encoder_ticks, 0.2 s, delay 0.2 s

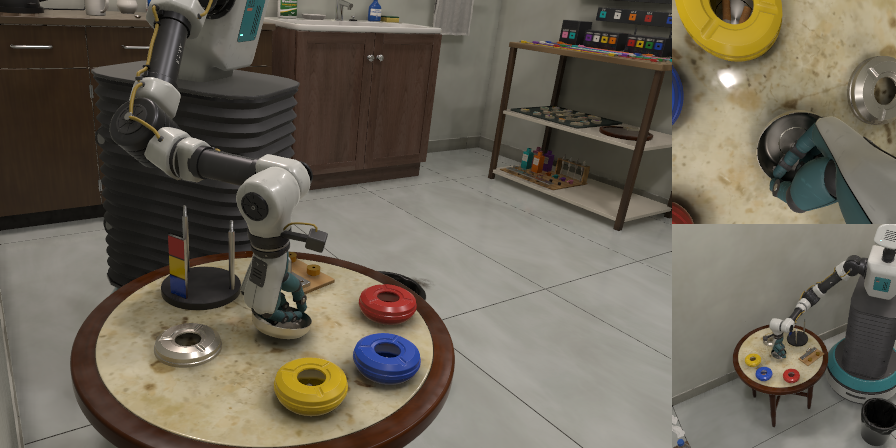R joints 22 42 81 49 -90 107, 465 -467 525, 25 65 -72, -30 -66 -69, 0, tips 15 35 124, 17 48 124, 7 43 72, -10 40 64, -21 39 58. Torso joints 138. Base. Camera 790 -1237 1030, -30 87 -38, 93 35 6
2303,2529,2971,2604,1030,3264,0,15,35,124,17,48,124,7,43,72,-10,40,64,-21,39,58,138,0,0,2048

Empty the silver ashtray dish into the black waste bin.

2303,2528,2968,2602,1030,3262,0,16,42,122,17,47,123,7,43,67,-10,40,61,-20,40,55,138,0,0,2048
